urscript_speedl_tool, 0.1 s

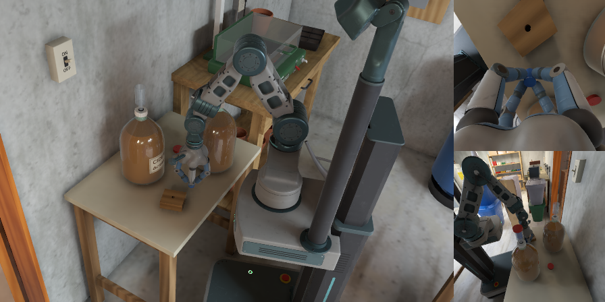R -25 1084 1156, -1 100 0, 0 0 100, 19, tips 0 -19 157, 20 0 158, 0 20 157, -18 0 158. Base. Camera 1149, 6 63 77, 100 -9 0

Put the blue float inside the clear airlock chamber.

speedl(in_tool([0.018, 0.008, -0.213, 0.01, 0.17, -0.09]), a=5)
rq_move(248)
set_thumb([0.000, 0.000, 0.000])
set_index([0.000, 0.000, 0.000])
set_middle([0.000, 0.000, 0.000])
set_ring([0.000, 0.000, 0.000])
set_base([0.000, 0.000, 0.00])
